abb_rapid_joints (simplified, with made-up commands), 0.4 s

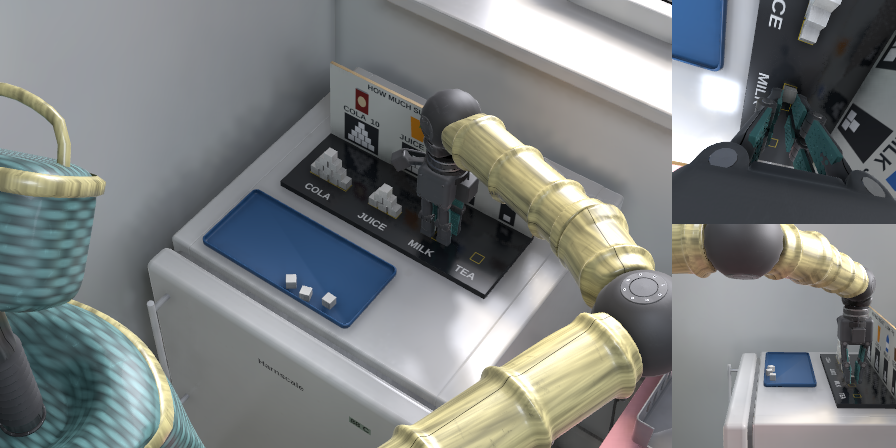R joints 96 25 73 89 95 76 -27, 805 -19 895, 0 -1 -100, 100 -1 0, 16. Torso joints 653. Base. Camera -217 -559 2236, 53 38 -76, 59 -81 0
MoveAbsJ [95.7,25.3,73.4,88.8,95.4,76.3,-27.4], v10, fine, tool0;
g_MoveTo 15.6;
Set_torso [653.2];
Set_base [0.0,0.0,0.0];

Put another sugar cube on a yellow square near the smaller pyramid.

MoveAbsJ [95.5,25.2,73.2,88.8,95.3,76.0,-27.3], v10, fine, tool0;
g_MoveTo 30.6;
Set_base [0.2,0.0,0.0];
